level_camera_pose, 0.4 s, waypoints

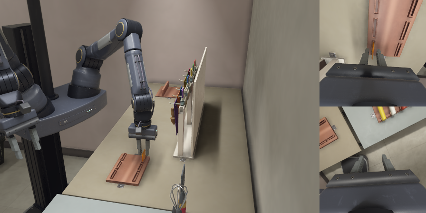R -417 495 792, 21 97 -14, -55 0 -83, 54. L -70 663 1049, 0 100 0, -98 0 21, 22. Base. Camera 717, 0 40 92, 100 0 0
R396624448521597486445500417054 L482666512500600500402500521022 B500500500

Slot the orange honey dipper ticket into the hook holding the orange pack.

L482666512500600500402500521018
